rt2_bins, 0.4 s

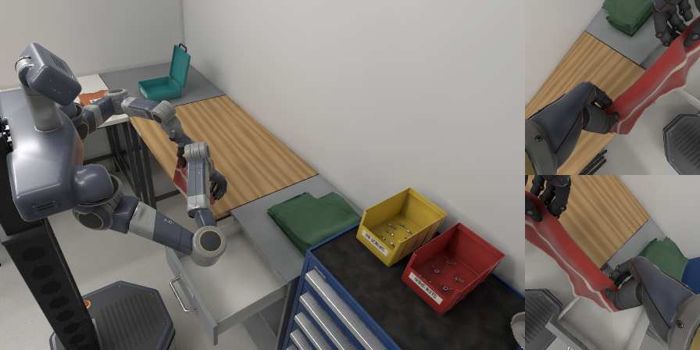R 441 -98 967, -26 -1 -96, 93 25 -26, 7, tips 18 40 122, 23 62 125, 5 62 125, -13 58 122, -28 58 109. L 439 100 968, -26 1 -97, -94 24 25, 3, tips 18 -44 121, 17 -63 126, 3 -60 124, -12 -56 122, -27 -57 109. Base. Camera 36 -973 1857, 46 62 -63, 84 -54 8

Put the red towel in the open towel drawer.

0 128 127 128 128 128 128 255 128 128 128 128 128 128 128 128 128 128 128 128 128 128 128 128 127 128 128 128 128 254 128 128 128 128 128 128 128 128 128 128 128 128 128 128 128 97 40 128
